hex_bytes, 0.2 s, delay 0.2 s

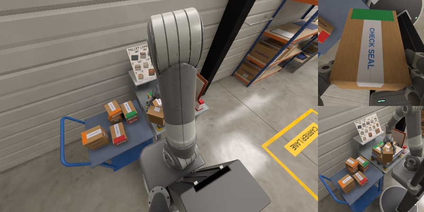R -12 626 379, -17 86 -47, 95 1 -33, 109, tips 0 -68 176, 30 64 178, 0 64 178, -30 64 178. Base. Camera 1002, 0 82 57, 100 0 0

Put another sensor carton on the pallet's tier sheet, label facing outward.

84086C7DC65E8924B8620800800800800800800800800800800800800800800800
